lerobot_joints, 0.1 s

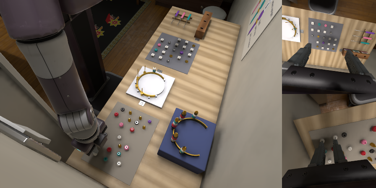R joints 47 51 46 64 1 19 -48, 328 -479 832, 0 1 -100, 0 100 1, 25. L joints -10 17 14 128 1 21 9, 345 135 1062, 0 0 -100, 0 100 0, 94. Torso joints 834. Base. Camera 518 -566 1398, -22 49 -84, 90 44 3
{"right_j1.pos": 47.4, "right_j2.pos": 51.2, "right_j3.pos": 46.0, "right_j4.pos": 64.3, "right_j5.pos": 0.8, "right_j6.pos": 18.8, "right_j7.pos": -48.4, "right_grip.pos": 26, "left_j1.pos": -10.1, "left_j2.pos": 17.4, "left_j3.pos": 14.0, "left_j4.pos": 127.8, "left_j5.pos": 0.9, "left_j6.pos": 20.8, "left_j7.pos": 9.2, "left_grip.pos": 100, "t1.pos": 834.0, "forward.pos": 0.0, "left.pos": 0.0, "turn_left.pos": 0.0}

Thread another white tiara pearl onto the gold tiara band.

{"right_j1.pos": 49.2, "right_j2.pos": 54.3, "right_j3.pos": 43.9, "right_j4.pos": 61.3, "right_j5.pos": -0.6, "right_j6.pos": 20.7, "right_j7.pos": -49.0, "right_grip.pos": 26, "left_j1.pos": -10.0, "left_j2.pos": 17.4, "left_j3.pos": 14.0, "left_j4.pos": 127.7, "left_j5.pos": 0.8, "left_j6.pos": 20.9, "left_j7.pos": 9.2, "left_grip.pos": 100, "t1.pos": 834.0, "forward.pos": 0.0, "left.pos": -0.2, "turn_left.pos": 0.0}
